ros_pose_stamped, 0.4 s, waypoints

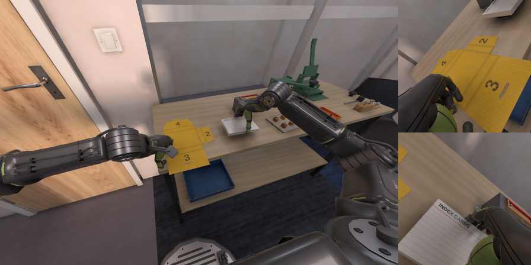R 522 -356 845, 0 1 -100, 100 -1 0, 96, tips 16 -12 123, 21 105 124, 4 104 125, -13 103 121, -27 98 106. L 426 8 832, 1 -5 -100, -88 48 -4, 22, tips 16 -21 106, 16 -73 108, 6 -44 74, -10 -40 66, -21 -39 60. Base. Camera 102 -24 1244, 71 -20 -68, -27 -96 0
right_pose: {position: {x: 0.5220, y: -0.3562, z: 0.8447}, orientation: {x: -0.709, y: -0.705, z: -0.001, w: 0.004}}
right_gripper: {position: 0.0960}
right_thumb: {thumb_x: 0.0159, thumb_y: -0.0118, thumb_z: 0.1228}
right_index: {index_x: 0.0210, index_y: 0.1052, index_z: 0.1243}
right_middle: {middle_x: 0.0038, middle_y: 0.1036, middle_z: 0.1253}
right_ring: {ring_x: -0.0129, ring_y: 0.1028, ring_z: 0.1210}
right_little: {little_x: -0.0271, little_y: 0.0975, little_z: 0.1058}
left_pose: {position: {x: 0.4259, y: 0.0084, z: 0.8318}, orientation: {x: 0.511, y: -0.859, z: 0.026, w: 0.008}}
left_gripper: {position: 0.0223}
left_thumb: {thumb_x: 0.0164, thumb_y: -0.0210, thumb_z: 0.1065}
left_index: {index_x: 0.0165, index_y: -0.0729, index_z: 0.1077}
left_middle: {middle_x: 0.0061, middle_y: -0.0437, middle_z: 0.0740}
left_ring: {ring_x: -0.0099, ring_y: -0.0405, ring_z: 0.0658}
left_little: {little_x: -0.0215, little_y: -0.0393, little_z: 0.0598}
base: {forward: 0.0000, left: 0.0000, turn_left: 0.000}

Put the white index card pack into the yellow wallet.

right_pose: {position: {x: 0.5237, y: -0.3274, z: 0.8681}, orientation: {x: -0.710, y: -0.705, z: -0.001, w: 0.003}}
right_gripper: {position: 0.0858}
right_thumb: {thumb_x: 0.0159, thumb_y: 0.0192, thumb_z: 0.1278}
right_index: {index_x: 0.0210, index_y: 0.0893, index_z: 0.1282}
right_middle: {middle_x: 0.0038, middle_y: 0.0917, middle_z: 0.1252}
right_ring: {ring_x: -0.0129, ring_y: 0.0977, ring_z: 0.1222}
right_little: {little_x: -0.0281, little_y: 0.0965, little_z: 0.1068}
left_pose: {position: {x: 0.4536, y: 0.0502, z: 0.8365}, orientation: {x: 0.400, y: -0.915, z: 0.055, w: 0.003}}
left_gripper: {position: 0.0221}
left_thumb: {thumb_x: 0.0162, thumb_y: -0.0208, thumb_z: 0.1066}
left_index: {index_x: 0.0163, index_y: -0.0729, index_z: 0.1076}
left_middle: {middle_x: 0.0061, middle_y: -0.0437, middle_z: 0.0741}
left_little: {little_x: -0.0213, little_y: -0.0393, little_z: 0.0600}
base: {forward: 0.0001, left: 0.0000, turn_left: 0.000}
